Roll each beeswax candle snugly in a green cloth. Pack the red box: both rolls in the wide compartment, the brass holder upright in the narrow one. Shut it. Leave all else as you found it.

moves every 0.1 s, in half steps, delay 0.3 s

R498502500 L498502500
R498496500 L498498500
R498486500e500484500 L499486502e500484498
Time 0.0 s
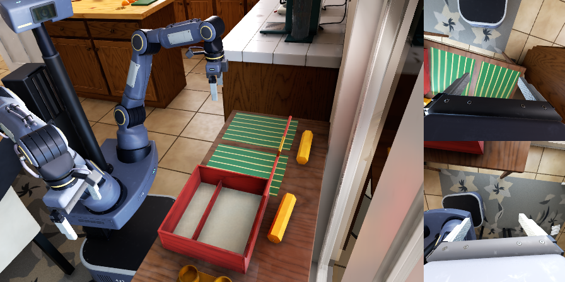C538 R406645363500600500483500402110e349592416 L492636494500600500517500598110e425597532

R499470502e500466500 L499468502e500466500
R499456502e500456500 L498454500e502456500
R498446500e500456498 L498448500e503456495
R498448500e500456498 L498450500e501456496
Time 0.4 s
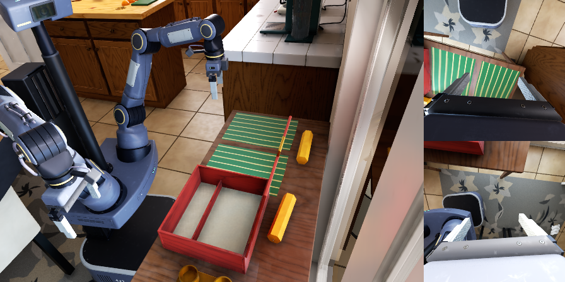C538 R406642363500600500483500402110e349591416 L492633495500600500517500598110e425596531

R498458500e500456500 L496458501e500458498
R499462502e500458500 L499460502e500458500
R499460502e500458500 L499460502e500458500
R498458500e500458500 L498460500e501458498
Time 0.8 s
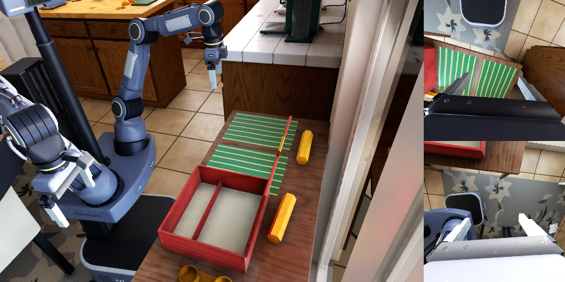C538 R406630363500600500483500402110e349580416 L492621494500600500517500598110e426584531

R498458500e500456500 L498460500e500458498
R498470500e500458500 L498468500e498458500
R499484502e500468502 L499484502e499468502
L497496503
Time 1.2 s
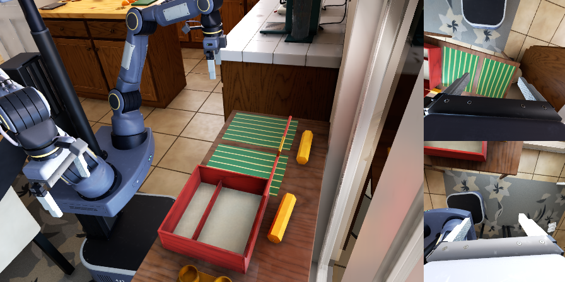C538 R406621363500600500483500402110e349570416 L492612494500600500517500598110e426575531

hold
hold
L498500500
hold
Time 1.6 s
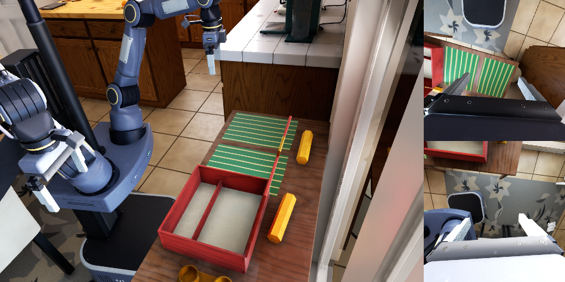C538 R406619364500600500483500402110e349566416 L492610495500600500517500598110e425571532

B504502496
B516505487
B531510474
B544514463
B551516457
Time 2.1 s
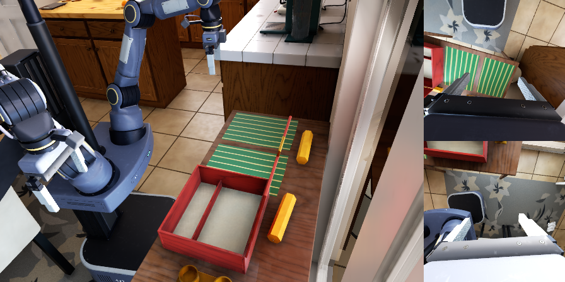C538 R406619363500600500482500402110e349566417 L492610494500600500518500598110e426571531

B555517454
R500502500 B551516457
B544514462
B533511472
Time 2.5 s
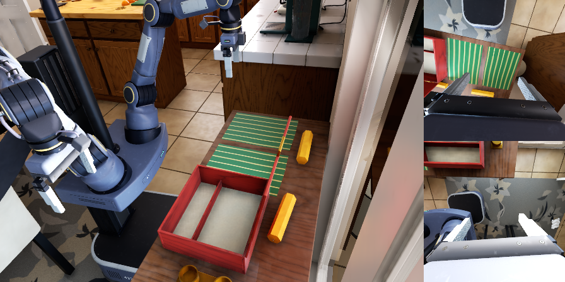C538 R412619362500600500473500404110e361566421 L510610484500600500527500596110e448571527

B517506485
hold
hold
hold
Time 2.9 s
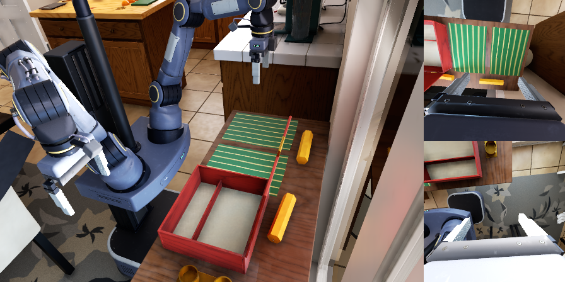C538 R420619360500600500462500408110e375566424 L532610469499600500538500592110e474571520

hold
hold
hold
hold
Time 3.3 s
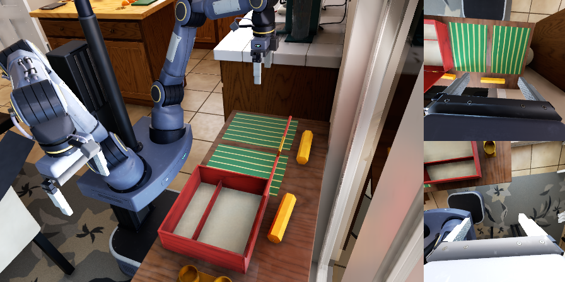C538 R419619360500600500461500408110e374566424 L531610469500600500538500592110e474571520

R507508511500492500500 L504512499500508500460
R516516523500482500500 L513524495500518500460
R528522536500470500500 L523540492500530500460
R536528545500460500500 L531550490500538500500
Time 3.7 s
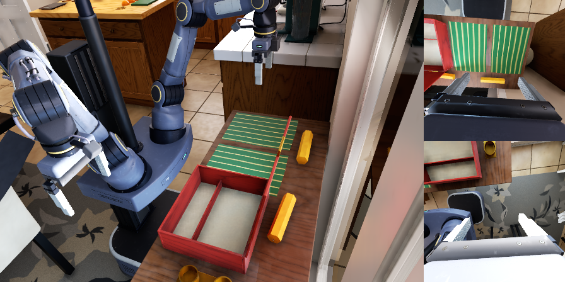C538 R419619360500600500462500408110e374567424 L531610469500600500539500592110e475571519

R545536555500450500500 L538562486500548500466
R551542564500442500500 L543570483500556500500
R554544569500438498500 L547576482500560498500
R554544569500438498500 L549576482498560499500
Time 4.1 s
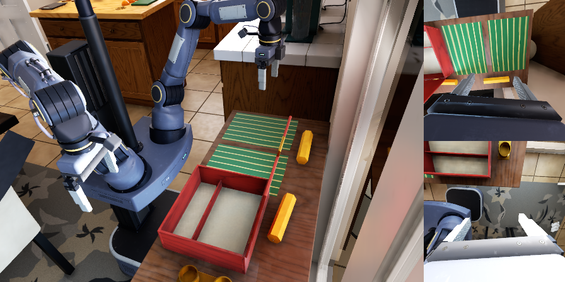C538 R426624368500600500485500401110e372567424 L537619467499600500559500580073e480574517

R554544569500438500500 L547578482498560500500
R556544568502438500500 L547576480500560500500
R556544568502438500500 L547576480500562498500
R555546571500438500500 L549576480500562498500
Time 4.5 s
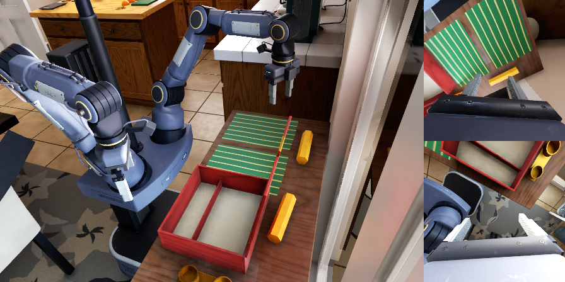C538 R436632380500600499525499403110e370568422 L546633463500600500585500552060e487578514

R554546569500438500500 L547576482500560498500
R551542565501442498500 L543572483500558498500
R548538558501448498500 L539564484500552498500
R536530547500458500500 L532552488500540500500
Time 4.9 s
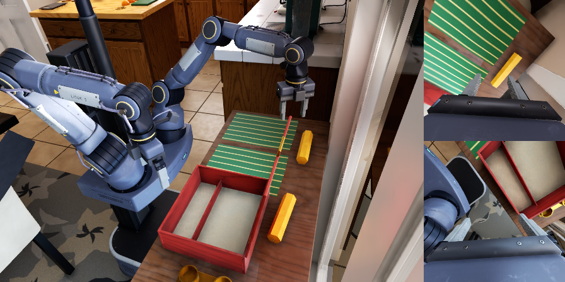C538 R450642396499600499569500428110e376568410 L558651458500600500600500505060e499590508

R528522536500468500500 L522538490500530500500
R518516524501480498500 L515526494500520500500
R507508513501490498500 L506512499500510498500
hold
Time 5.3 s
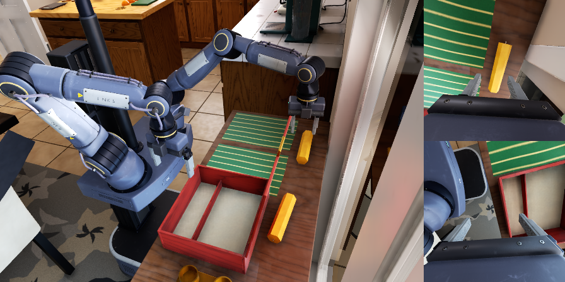C538 R459650407499600499590500457110e386568403 L566663455500600501596501471060e506599504

R498502500500500500500
hold
hold
hold
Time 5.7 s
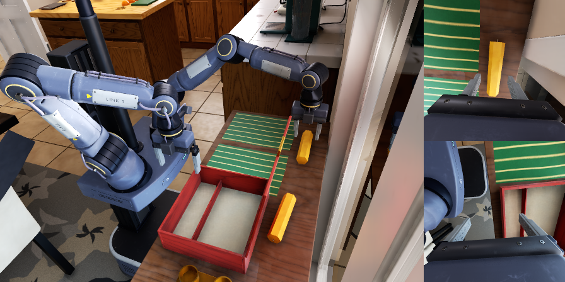C538 R461651410500600500593500463110e387568402 L567666455500600500593500464060e506600504

hold
R498502500
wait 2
L498522500498502500500
L499544502
L499558502
L498556500
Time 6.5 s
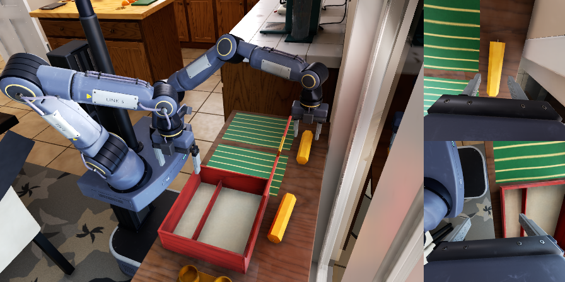C538 R461651410500600500593500463110e387568402 L567666455500600500593500465060e507600504

L498544500
L498534500
L499518502
hold
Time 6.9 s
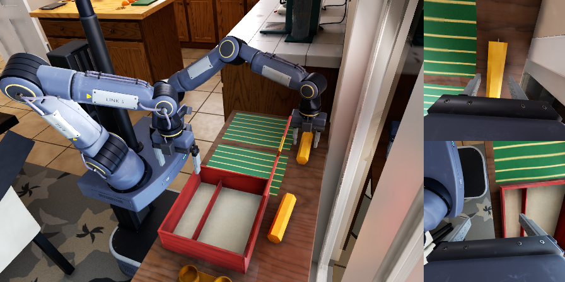C538 R461651410500600500593500463110e387568402 L567676455500600500593500464060e508603504

L498500500
L498500500500500500476
hold
hold
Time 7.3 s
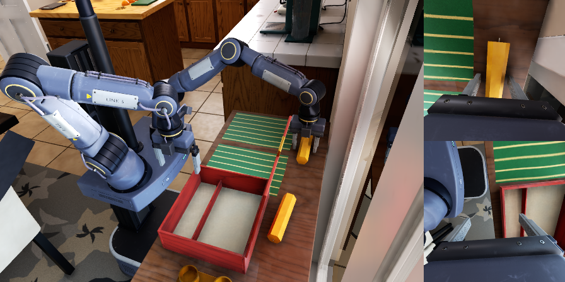C538 R461651410500600500593500463110e387568402 L567680455500600500593500464060e509604504

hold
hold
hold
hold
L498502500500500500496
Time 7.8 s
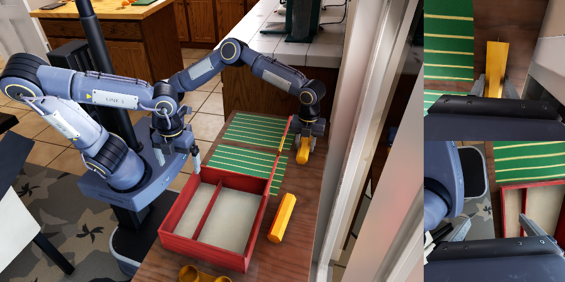C538 R461651410500600500593500463110e387568402 L567680455500600500593500464039e509604504

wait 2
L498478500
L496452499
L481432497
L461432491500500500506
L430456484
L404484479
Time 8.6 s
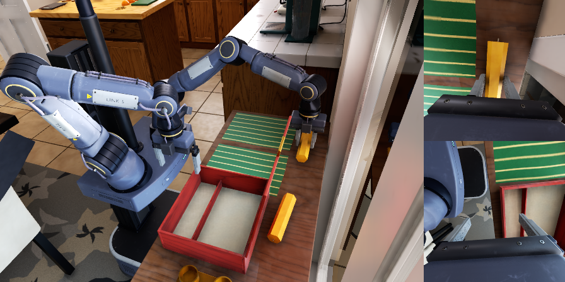C538 R461651410500600500593500463110e387568402 L566672454500600500593500464040e507600504

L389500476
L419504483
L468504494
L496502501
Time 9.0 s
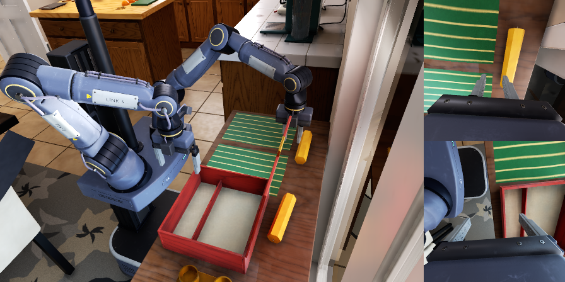C538 R461651410500600500593500463110e387568402 L548666450500600500593500464036e498589508

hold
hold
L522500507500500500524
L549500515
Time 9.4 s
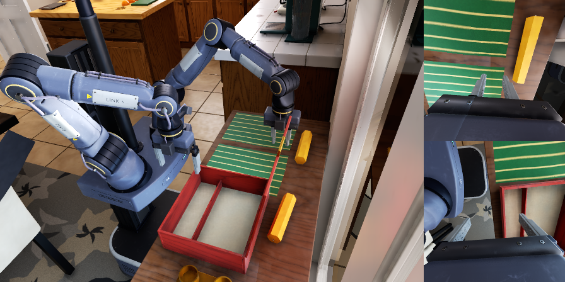C538 R461651409500600500593500463110e387568402 L544666449500600500593500464036e497587508

L578502524500502500500
L587500526
L578500524
L555500515500502498500
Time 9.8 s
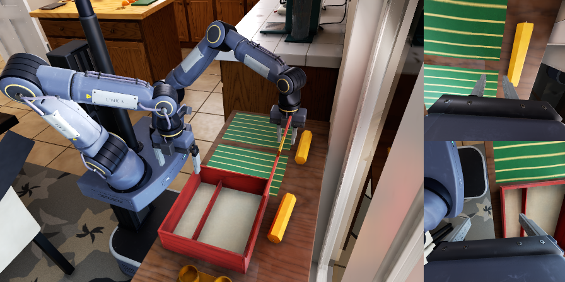C538 R461651409500600500593500463110e387568402 L553666451500600500593500463040e500592507

L529500507
hold
L499500502
hold
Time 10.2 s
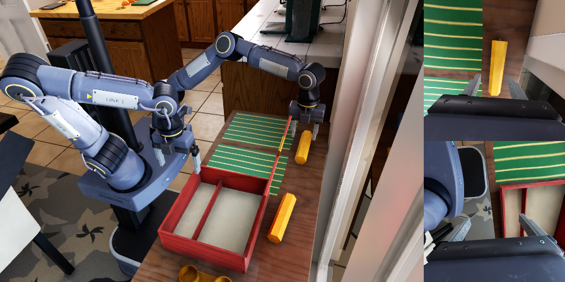C538 R461651410500600500593500463110e387568402 L566666455500600500593500462060e506599505

L498506500
L500524500
L502542501502500500500
L502554501
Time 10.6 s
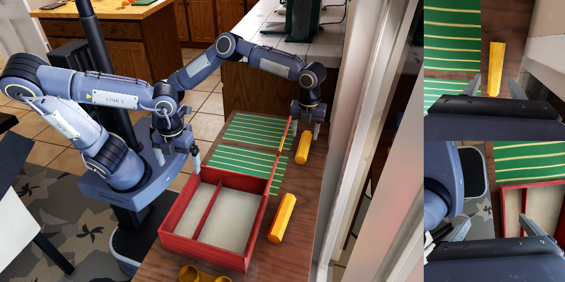C538 R461651410500600500593500463110e387568402 L566665455500600500593500462060e506599505

L500556500
L499546502
L499534502
L498518500
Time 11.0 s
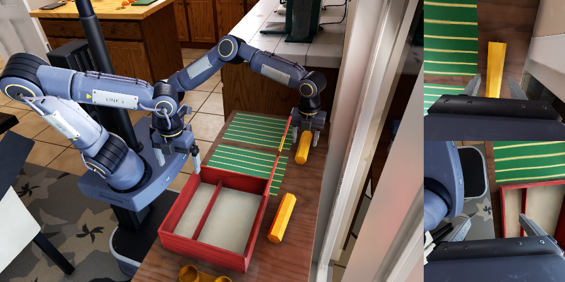C538 R461651409500600500593500463110e387568402 L567676455500600501593500462060e508602504

hold
hold
L499500502500500500495
hold
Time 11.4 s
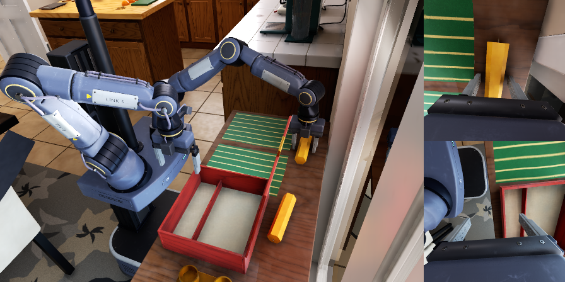C538 R461651410500600500593500463110e387568402 L567680455500600501593500462060e509603504

hold
L498500500
L498500500500500500495
hold
L498502500500500500495
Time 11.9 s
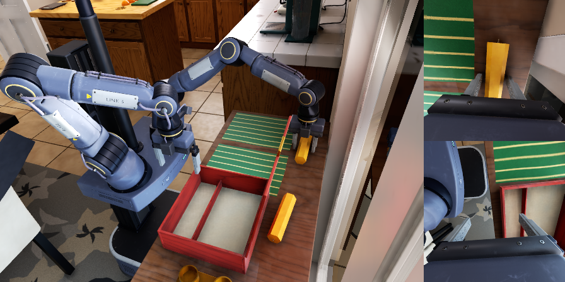C538 R461651410500600500593500463110e387568402 L567680455500600501593500462055e509603504

hold
L498500500500500500495
hold
L498500500500500500495
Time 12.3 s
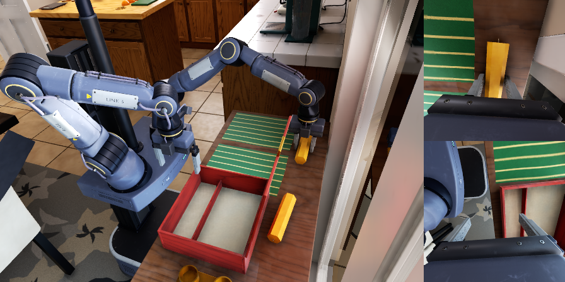C538 R461651410500600500593500463110e387568402 L567680455500600501593500462045e509603504

hold
L498502500500500498495
hold
L499502502500500500500
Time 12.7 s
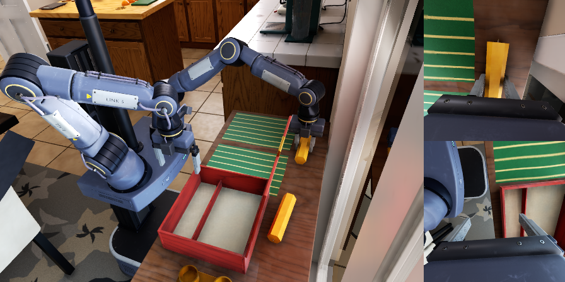C538 R461651410500600500593500463110e387568402 L566680455500600501593500462039e509603504

hold
hold
L498478500
L496452501
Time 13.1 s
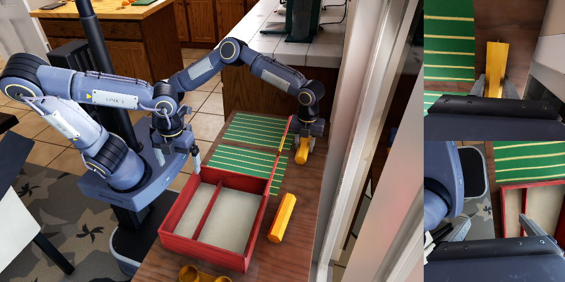C538 R461651409500600500593500463110e387568402 L566680455500600501593500462039e508603504

L483432496
L463432493
L430454484
L404484479
